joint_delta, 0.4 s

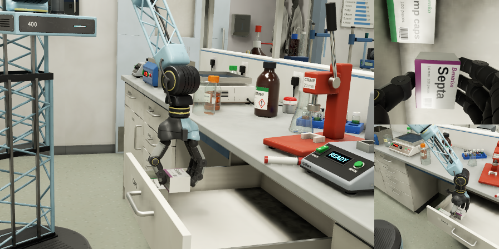R joints -2 77 -6 67 10 36 -66, 865 -21 855, 1 0 -100, 52 85 0, 56, tips 0 -41 176, 30 38 178, 0 38 178, -30 39 178. Torso joints 767. Camera 1707 -970 1269, -64 74 -20, 75 66 5

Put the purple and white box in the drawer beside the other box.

R501518501485499497501485t500507499i500496499m500495499r500496499
